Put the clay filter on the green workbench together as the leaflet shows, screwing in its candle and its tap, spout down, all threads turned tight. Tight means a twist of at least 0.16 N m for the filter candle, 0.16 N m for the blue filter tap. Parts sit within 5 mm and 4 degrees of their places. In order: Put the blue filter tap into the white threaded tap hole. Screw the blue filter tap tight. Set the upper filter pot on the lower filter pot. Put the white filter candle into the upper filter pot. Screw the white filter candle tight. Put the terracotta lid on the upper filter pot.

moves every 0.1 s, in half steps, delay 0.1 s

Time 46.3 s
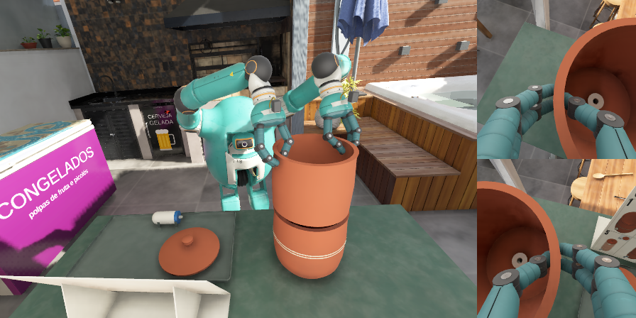C527 R519569380514586450404499472001t500490646i512509646m488509647e452542450 L564572394514585450404500473002t500511645i512493646m488492646e591534489

R498502504e496496500 L500502504
R498502504e498496500 L500502504
R498500504e498498500 L500500504
R498500504e498500498 L500498504
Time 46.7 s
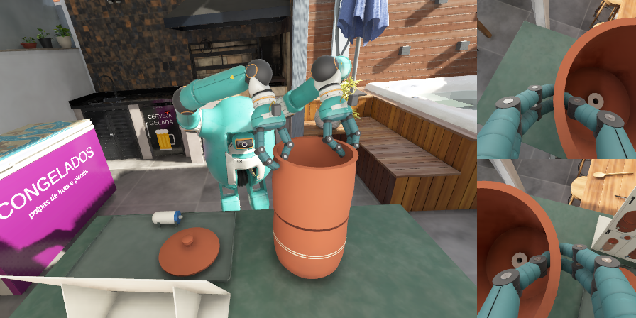C527 R519571380514586450404499472001t500490646i512509646m488509647e451542450 L564574394514585450404500473002t500511645i512493646m488492646e591534489

R496500502500500498500e498500496 L498498502502500498500
R496502500502500498500e496502498 L496500502
R496498500502500498500e496500500 L496498502502500498500
R496500502e496502498 L498500502
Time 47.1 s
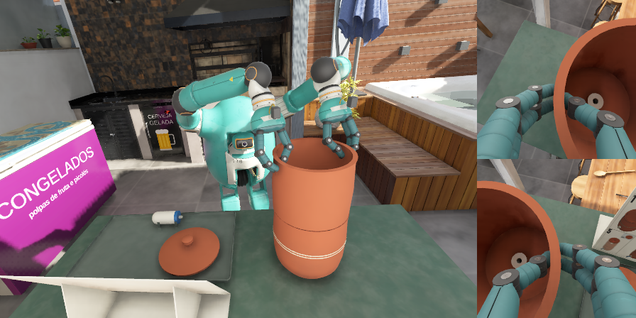C527 R519573380514586451404500472001t500491646i512509646m488509647e450543449 L564574393515586451404501473002t500511645i512493646m488492646e590534488

R500494504 L500494504500500500500
hold
R498494504
R498494504
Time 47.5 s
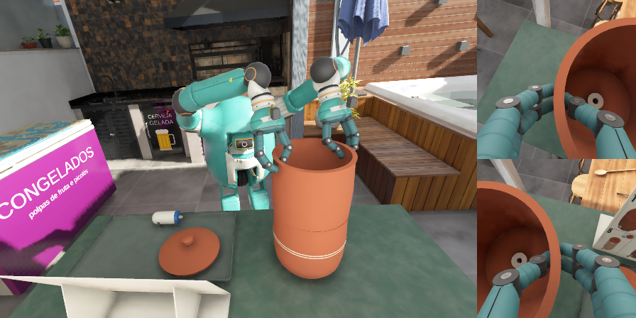C527 R519573380515586452404501472001t500491646i512509646m488509647e450543449 L564574393515586451404501473002t500511645i512493646m488492646e590535488

hold
hold
R498500500t500519490i500486493m500485493 L500500500t500484492i500513494m500514493
R498502500t500507497i500495498m500495498 L500502500t500494498i500505498m500505498
Rt500499500i500501500m500501500 L500502500t500501500i500499500m500499500
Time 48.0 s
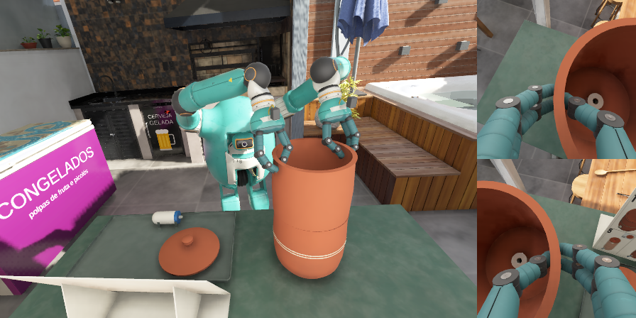C527 R518573380515586451404501472002t500490646i512509646m488509647e450543449 L564574393515586451404501473002t500512645i512492646m488492646e590535488

R500500500t500498500i500502500m500502500 Lt500502500i500498500m500498500
R500494500t500497500i500503500m500503500 L500494500t500503500i500497500m500497500
R500482504t500497500i500504500m500504500 L498484502t500504500i500496500m500496500
R498462508t500488499i500512500m500512500 L496464508t500513500i500486500m500487500
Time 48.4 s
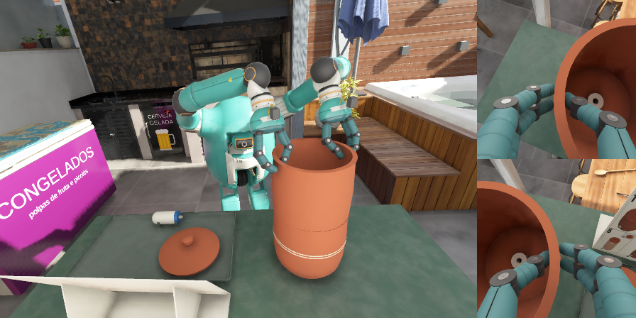C527 R518571380515586451404501472009t500486646i512512646m488512647e451543449 L564573393515586451404501473009t500515645i512489647m488488646e590534488

R494446514t500487499m500512500 L496446512t500511500
R486436520500496502500t500491499i500509500 L496434512t500507500
R472438526502492506500t500499500i500502501m500502500 L496432512t500501500i500496500m500496500
R449450537504484510500t500494500i500508500m500508499 L496442510t500508500i500490500m500490500
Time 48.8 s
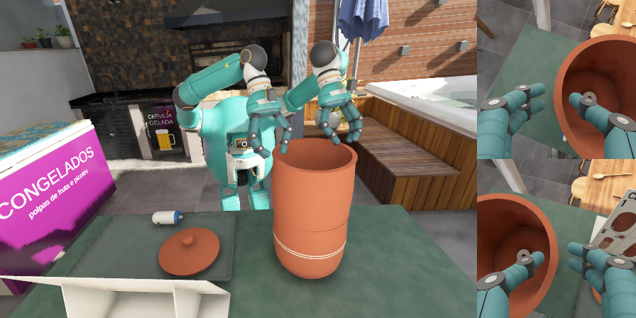C527 R515559384515587452405499469030t500475645i512523646m488523647e450537452 L563560396515586451404501473031t500525645i512477647m488477647e587531489

R427470545506478514500t500485500i500516500m500515499e420474507 L496458506t500515500i500484500m500484500
R409486554506472518500t500484500i500517500m500517500e402478506 L498478502
R401496558508468520500i500512500m500512500e396490508 L498490502
R399504560510468520500t500495500e400498510
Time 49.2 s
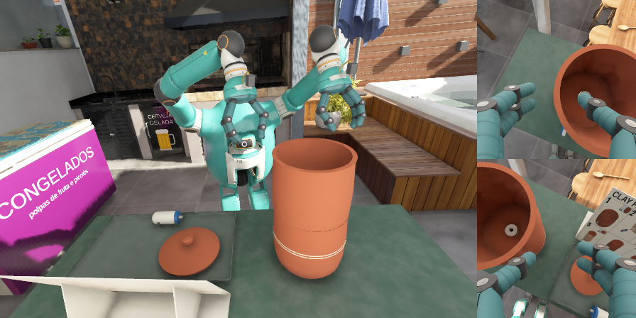C527 R497556395512590459413489451060t500461646i512538647m488538647e430534453 L563555397515586451404501473059t500539645i512463647m488463647e585529489

R401500560510466518500e402496520
R399506560510466518500e406506520
R399506558510466518500e412510526
R401506558510466518500
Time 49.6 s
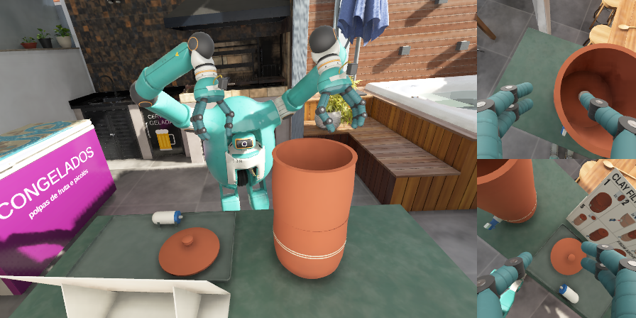C527 R475556408509594467430482430063t500459646i512540647m488540647e409534458 L563555397515586451404501473061t500540645i512462647m488462646e585529490

R405514556512468516500
R413530552510470514500
R425552543510474512500
R435574537508478510500
